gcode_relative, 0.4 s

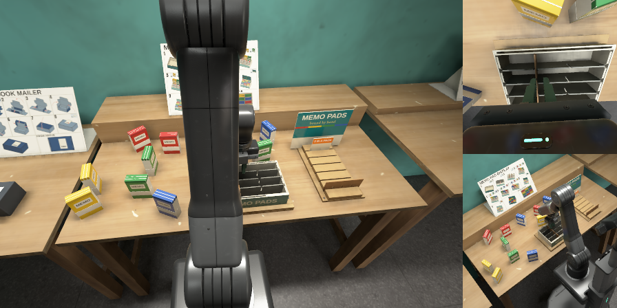R 429 -97 109, 0 0 -100, 4 -100 0, 14. Base. Head -6 44. Camera -88 -9 698, 71 -8 -70, -11 -99 0

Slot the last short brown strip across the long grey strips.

G91 G1 X-9.6 Y-61.9 Z8.3 A0.2 B-0.2 C14.7 S30.0
